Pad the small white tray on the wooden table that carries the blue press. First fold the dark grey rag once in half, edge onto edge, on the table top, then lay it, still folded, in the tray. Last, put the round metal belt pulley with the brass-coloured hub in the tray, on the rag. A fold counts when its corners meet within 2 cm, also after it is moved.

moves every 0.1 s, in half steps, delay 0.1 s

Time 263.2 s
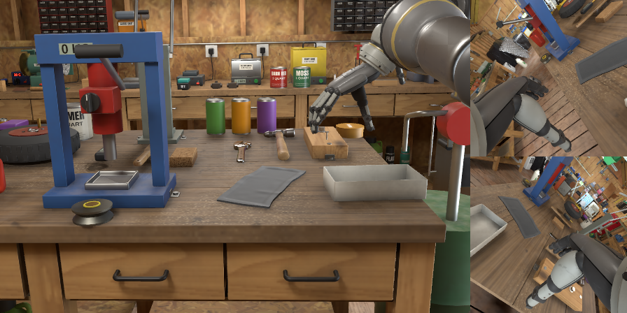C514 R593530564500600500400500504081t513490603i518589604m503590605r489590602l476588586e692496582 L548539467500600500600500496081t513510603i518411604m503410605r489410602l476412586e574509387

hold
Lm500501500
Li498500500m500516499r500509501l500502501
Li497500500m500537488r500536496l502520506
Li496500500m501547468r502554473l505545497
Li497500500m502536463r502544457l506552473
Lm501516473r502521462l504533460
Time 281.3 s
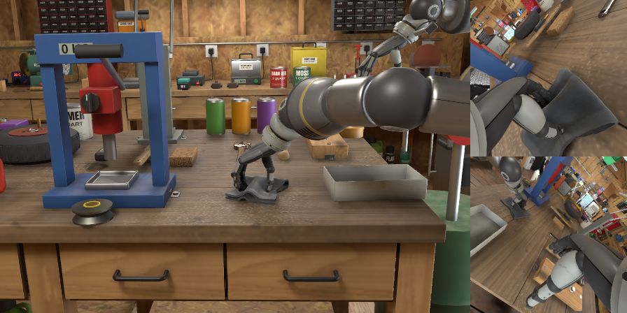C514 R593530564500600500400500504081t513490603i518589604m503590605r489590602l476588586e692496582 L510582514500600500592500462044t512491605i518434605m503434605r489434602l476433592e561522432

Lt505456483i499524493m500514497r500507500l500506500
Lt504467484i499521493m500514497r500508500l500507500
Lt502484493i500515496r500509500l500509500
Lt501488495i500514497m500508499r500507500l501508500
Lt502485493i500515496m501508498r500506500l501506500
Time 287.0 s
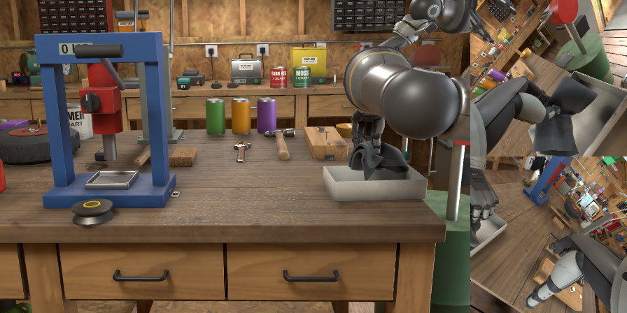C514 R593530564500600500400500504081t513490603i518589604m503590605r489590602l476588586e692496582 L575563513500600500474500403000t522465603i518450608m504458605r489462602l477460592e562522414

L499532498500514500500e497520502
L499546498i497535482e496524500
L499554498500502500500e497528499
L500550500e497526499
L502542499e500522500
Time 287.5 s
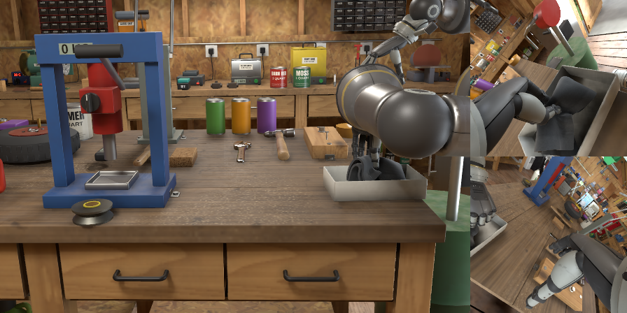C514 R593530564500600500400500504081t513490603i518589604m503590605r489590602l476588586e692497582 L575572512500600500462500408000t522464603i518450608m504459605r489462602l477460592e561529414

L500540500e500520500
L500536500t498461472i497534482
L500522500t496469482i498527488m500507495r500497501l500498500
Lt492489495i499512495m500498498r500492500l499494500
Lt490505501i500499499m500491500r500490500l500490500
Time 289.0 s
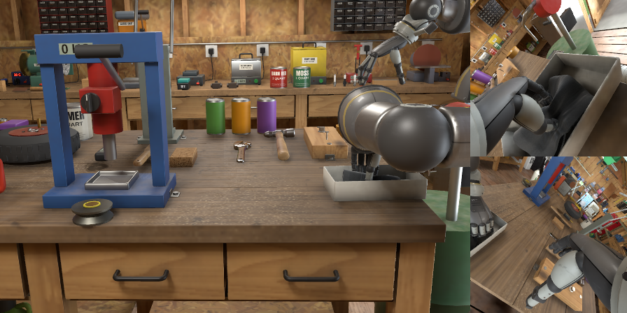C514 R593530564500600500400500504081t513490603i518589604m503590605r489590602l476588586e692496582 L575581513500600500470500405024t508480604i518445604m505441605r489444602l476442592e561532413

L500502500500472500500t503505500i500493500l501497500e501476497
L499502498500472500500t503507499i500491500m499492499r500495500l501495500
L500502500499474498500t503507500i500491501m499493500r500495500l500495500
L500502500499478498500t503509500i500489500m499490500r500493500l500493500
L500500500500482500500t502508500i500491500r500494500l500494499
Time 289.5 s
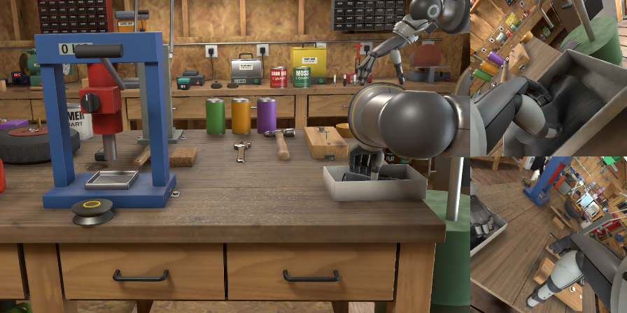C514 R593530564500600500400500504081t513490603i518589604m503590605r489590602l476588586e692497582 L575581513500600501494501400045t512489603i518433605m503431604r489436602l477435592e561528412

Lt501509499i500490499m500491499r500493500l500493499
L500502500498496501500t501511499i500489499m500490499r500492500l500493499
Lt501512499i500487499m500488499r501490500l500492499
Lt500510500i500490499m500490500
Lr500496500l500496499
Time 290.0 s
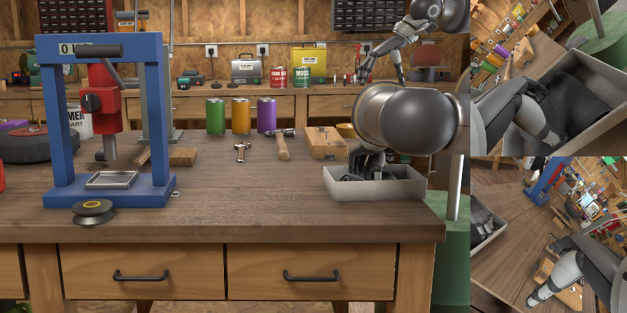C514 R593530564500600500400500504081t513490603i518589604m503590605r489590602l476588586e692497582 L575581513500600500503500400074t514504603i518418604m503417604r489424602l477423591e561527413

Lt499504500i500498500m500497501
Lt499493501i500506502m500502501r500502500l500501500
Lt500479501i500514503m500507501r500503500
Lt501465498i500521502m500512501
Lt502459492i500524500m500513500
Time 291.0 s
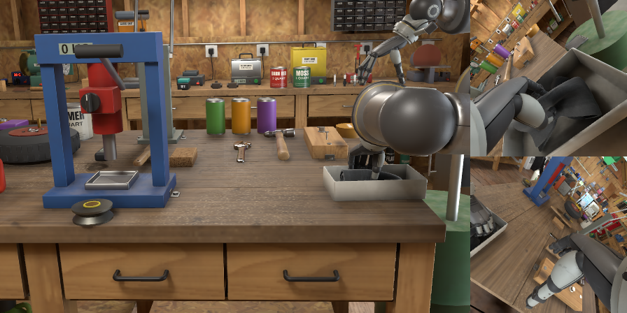C514 R593530564500600500400500504081t513490603i518589604m503590605r489590602l476588586e692497582 L575581513500600500503500400012t515465600i518442605m503439604r489431602l477430592e561527413

Lt499505502i500502500m500501501r500511500l500510500
Lt499505501i500501500r500510500l500510500
Lt499504501i500500501
hold
Lt500503501
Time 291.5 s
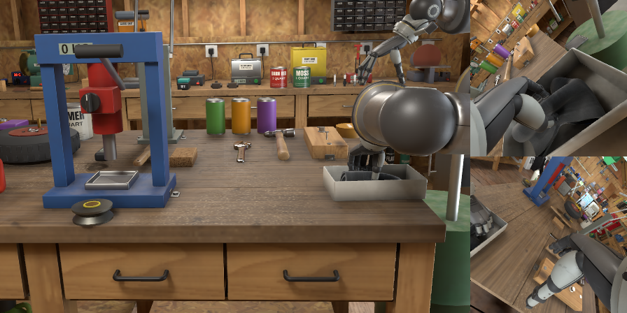C514 R593530564500600500400500504081t513490603i518589604m503590605r489590602l476588586e692497582 L575581513500600500503500400019t513474603i518444605m503441605r489446602l477444592e561527413

L499500498r500501500l500501500
L499486498r500501500
L500466500m500501500l500501500
L500442500r500501500e508462498
L497426499e509454495
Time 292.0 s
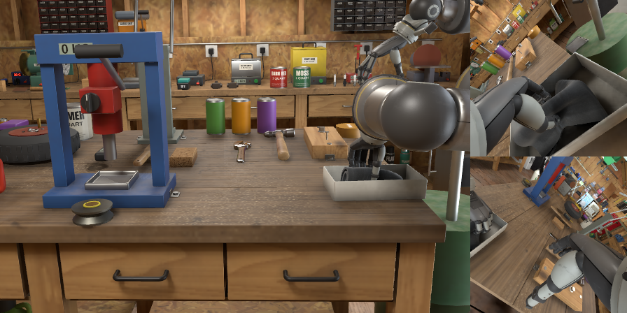C514 R593530564500600500400500504081t513490603i518589604m503590605r489590602l476588586e692497582 L575576512500600500503500400021t513476604i518444605m503441605r489447602l477445592e561525412

L482420497e510460490
L463422491t500503500i500499500m500501500r500496500l500496500e508472486
L447434489t500507500i500495500m500497500r500491500l500491500e507482484
L442450487t500510500i500492500m500494500r500490500l500489500e505494488
L458470492t500511500i500490500m500490500r500489500l500489500
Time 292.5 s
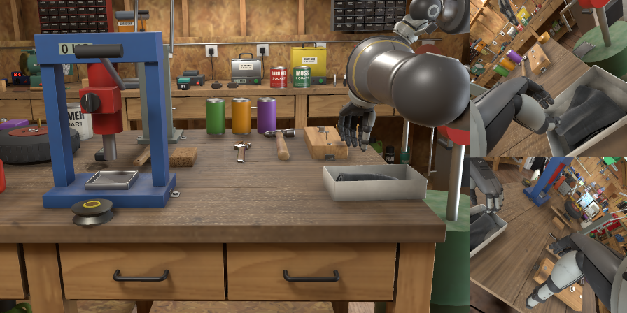C514 R593530564500600500400500504081t513490603i518589604m503590605r489590602l476588586e692497582 L565556510500600500503500400030t513482604i518439605m503439605r489440602l477438592e564516409

L484490496t500511500i500489500m500489500r500488500l500489500
Lt500511500i500489500m500489500r500488500l500489500
Lt500512500i500489500m500489500r500488500l500490498
Lt500509500i500491500m500491500r500491500l501493498
Lt500506500
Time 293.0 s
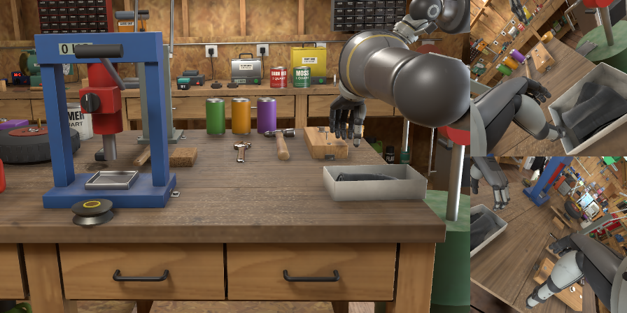C514 R593530564500600500400500504081t513490603i518589604m503590605r489590602l476588586e692496582 L563554510500600500503500400060t513497604i518424606m503424605r489423603l476423591e564516408

Ll500498499
L500502500t500497500i500500499m500501500
L508512502t500493500i500504500m500505500r500504499l500503501
L519526505t500490500i500507500m500509500r500507500l500506502
L532540507t500494500i500510500m500511500r500510500l500509502
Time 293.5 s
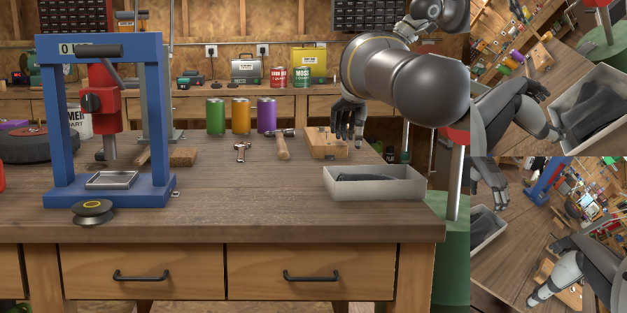C514 R593530564500600500400500504081t513490603i518589604m503590605r489590602l476588586e692496582 L564556510500600500503500400061t513496604i518423605m503423605r489422602l477421590e564516408

L537548509t500495500i500510500m500505500r500510500l500509501
L535548508t500495500i500505500m500505500r500505500e494510510
L527546507i500504500m500503500r500504500l500503500e496510509
L516546504t500492500i500504500e495516507
L508548502t500501500i500501500m500501500r500501500e496522505
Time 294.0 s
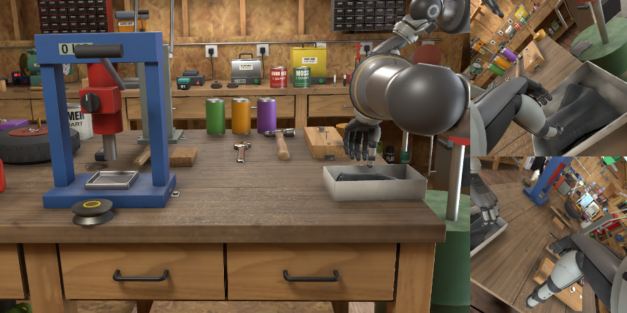C514 R593530564500600500400500504081t513490603i518589604m503590605r489590602l476588586e692497582 L572568512500600500503500400042t513488604i518434605m503433605r489433602l477432592e563519411

L503546501t500497500i500502500m500501500r500501500e495524503
L500540500t500502500i500499500e497522502
L500538500e497520502
L500532500i500498500m500499500r500499500
L500522500t500504500i500496500m500497500r500497500l500497500
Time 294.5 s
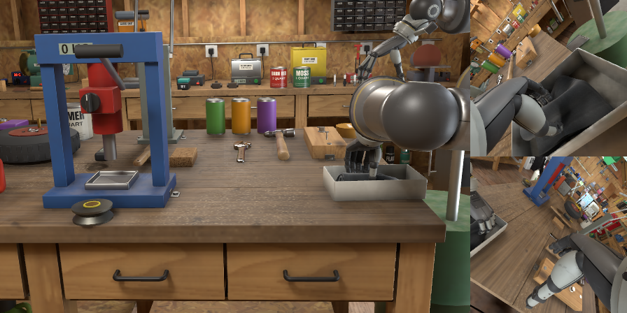C514 R593530564500600500400500504081t513490603i518589604m503590605r489590602l476588586e692496582 L573579512500600500503500400040t513487604i518435605m503434605r489434602l477432592e561525412

L498510501t500503500i500497500
Lt500503500i500497500
hold
Lt500505500i500495500m500497500r500496500l500497500
L501500502t500506500i500494500m500496500l501499500
Lt500506500i500494500m500497500l501499500
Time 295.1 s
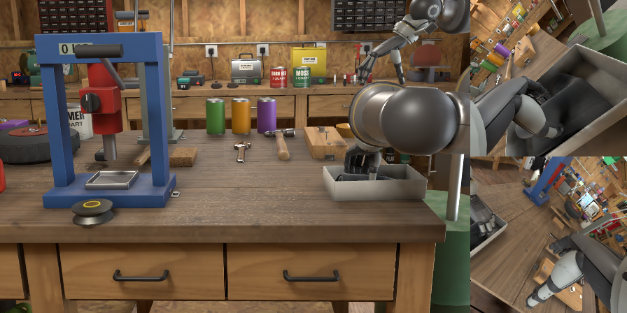C514 R593530564500600500400500504081t513490603i518589604m503590605r489590602l476588586e692496582 L573581512500600500503500400047t513490604i518431605m503431605r489430602l477428592e561526412

Lt500505500l500499500
hold
Lt500503500i500498500m500498500r500498500l500497500
L498502501t500504500i500496500m500497500r500497500
Li500497500
L499500503t501506500i500497500m500495500r500495500l500496499
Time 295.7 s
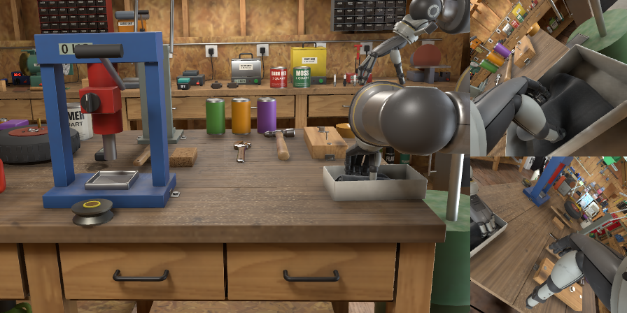C514 R593530564500600500400500504081t513490603i518589604m503590605r489590602l476588586e692496582 L573581513500600500503500400059t512497604i518424605m503427605r489426602l477424591e561526412

Lt501506500i500499500
hold
L500502500t500504499i500499500m500497500r500498500l500497499
Lt500504499i500497500m500496500r500496500l500496498
L501500502
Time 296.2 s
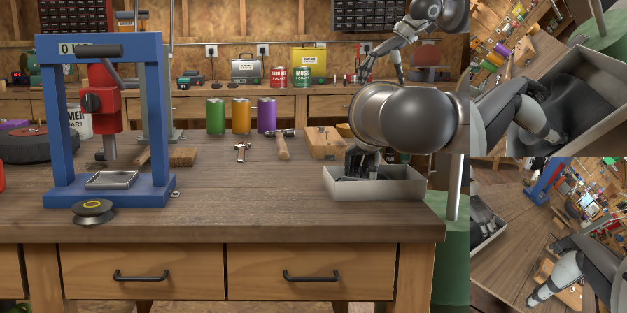C514 R593530564500600500400500504081t513490603i518589604m503590605r489590602l476588586e692496582 L573581513500600500503500400069t513503604i518421605m503422605r489421602l477421590e561526413

L501500502
Lt500502500
L500486500t500501500l499497499
L500468500m501498500
L500448500
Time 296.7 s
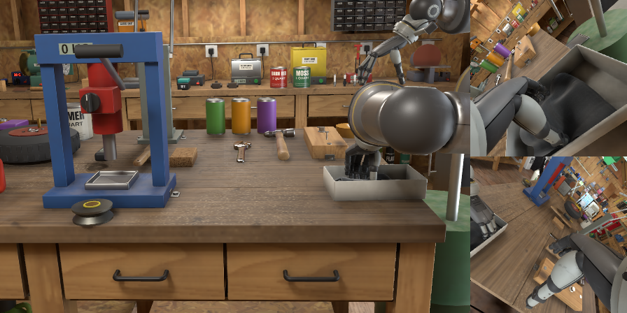C514 R593530564500600500400500504081t513490603i518589604m503590605r489590602l476588586e692496582 L573580513500600500503500400074t513505604i518419605m503419605r489418602l478420590e561526413

L500432500t499500500
L488420495t500499500e508458491
L475418489t500498500e512460484
L462428483m499501500e510474478
L456444479e507488480
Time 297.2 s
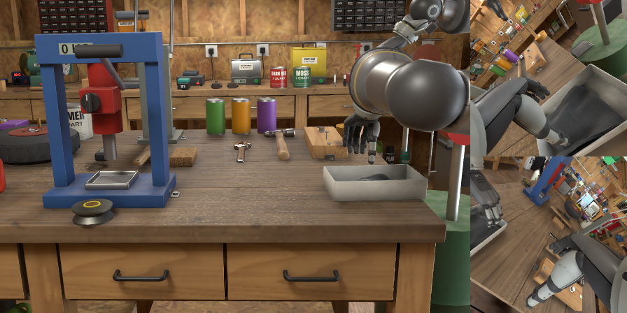C514 R593530564500600500400500504081t513490603i518589604m503590605r489590602l476588586e692496582 L570562512500600500503500400074t513504604i518419605m504418605r489418602l477418589e563517411

L465470483e504496486
L484490493
hold
hold
L478496490500490500500
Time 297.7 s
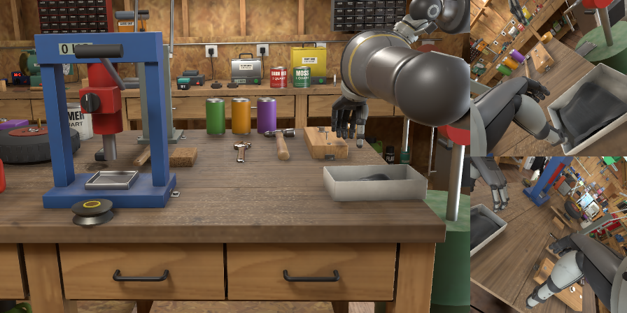C514 R593530564500600500400500504081t513490603i518589604m503590605r489590602l476588586e692497582 L564554509500600500503500400072t513503604i518419605m503419605r489418602l477418589e564515408

L452492477501480502500
L433486467503472501500
L426486464504468502500
L419486464504464502500e513488470
L418484462502464503500e512484477
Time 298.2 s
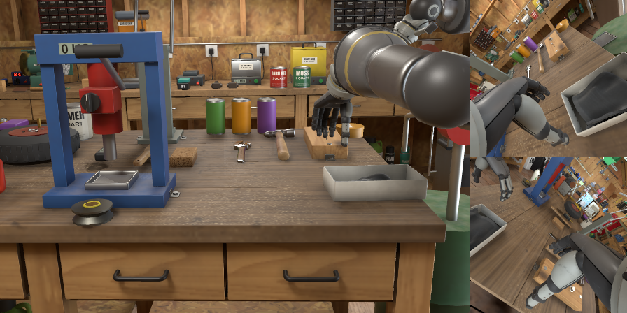C514 R593530564500600500400500504081t513490603i518589604m503590605r489590602l476588586e692497582 L551552503499600502521502402072t513503604i518419605m503419605r489418602l477418589e566515402

L420482461502464503500e511486482
L420484461503464501500e509492483
L418484462504464502500e506494490
L418484462502464503500e504492495
L420484461502464503500e503492498
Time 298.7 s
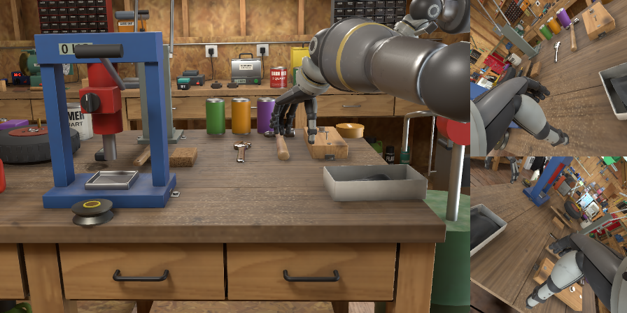C514 R593530564500600500400500504081t513490603i518589604m503590605r489590602l476588586e692497582 L529548493496600504552505415072t513503604i518419605m503419605r489418602l477418589e568512397

L420484461504464502500e503492501
L420486461504466502500e500492507
L419486464502466503500
L419484464502464503500
L421482463502464503500
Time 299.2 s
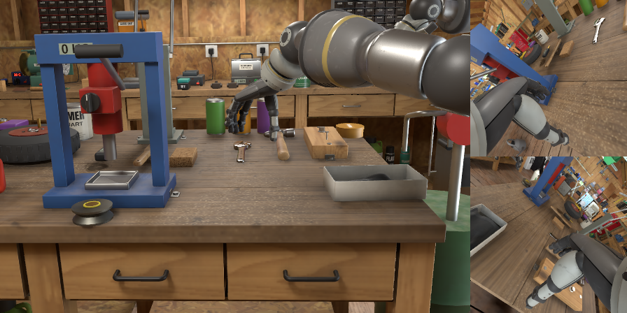C514 R593530564500600500400500504081t513490603i518589604m503590605r489590602l476588586e692496582 L507544482493600504577508436072t513503604i518419605m503419605r489418602l477418589e569510398

L420484461502464503500
L421486463504464502500e494492529
L424486465503466501500
L434484469501472502500
L459492482501482502500
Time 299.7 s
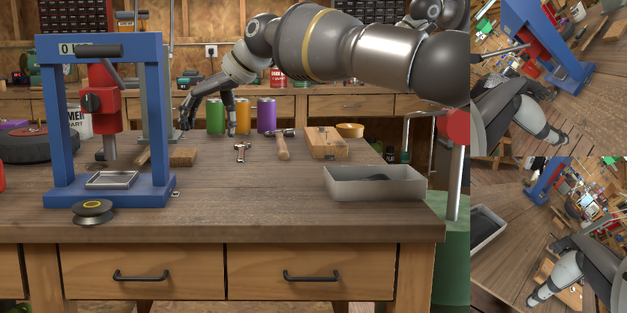C514 R593530564500600500400500504081t513490603i518589604m503590605r489590602l476588586e692497582 L484539472490599504594511467072t513503604i518419605m503419605r489418602l477418589e566509408

hold
L499500498
hold
L500502500
R500498500 L498512501
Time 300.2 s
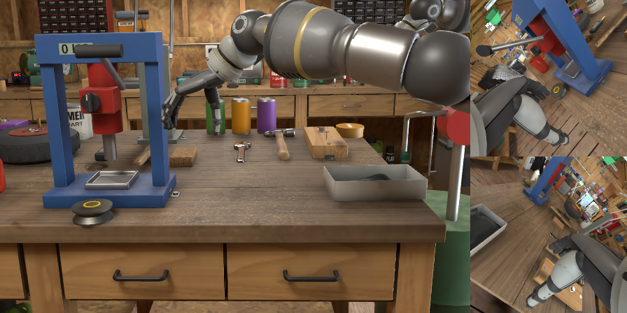C514 R593530564500600500400500504081t513490603i518589604m503590605r489590602l476588586e692497582 L481538470489599504595512472072t513503604i518419605m503419605r489418602l477418589e566509409

Re499516494 L497522502e491514496
R500502500 L498520501e488516491
L500510500e492510491
L504490500
L507486500
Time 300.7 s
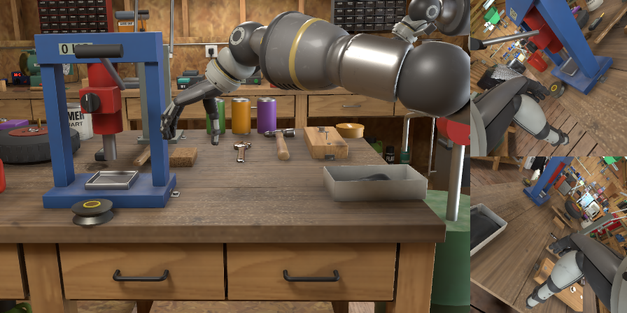C514 R592531564500600500400500504081t513490603i518589604m503590605r489590602l476588586e692500581 L480543470489599503595511472072t513503604i518419605m503419605r489418602l477418589e564512407

hold
hold
L497504499
R500504500 L500506500
R496518500499500498500e491514496 L497526499499500498500e490520494
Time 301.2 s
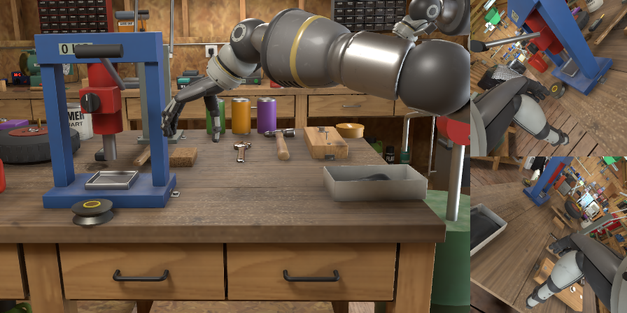C514 R593531564500600500400500504081t513490603i518589604m503590605r489590602l476588586e692500581 L481541470489599504595512472072t513503604i518419605m503419605r489418602l477418589e564512407

R493532500e491532492 L495544499e481534488
R495530499e497542488 L495536499e483532482
R504510500501500502500e509534488 L504496500500500504500e494508485
R513494499e509514492 L513476502
R507496500501500502500e504502500
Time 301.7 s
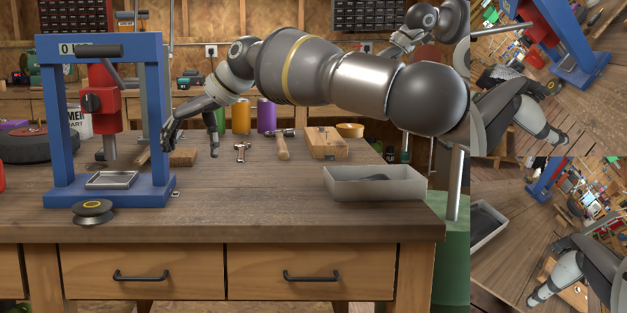C514 R592536564501600500400501503081t513490603i518589604m503590605r489590602l476588586e691507579 L480548470489599503595511472072t513503604i518419605m503419605r489418602l477418589e561517404

hold
R496504500
hold
R485496506e484500516
R462494515e459500537
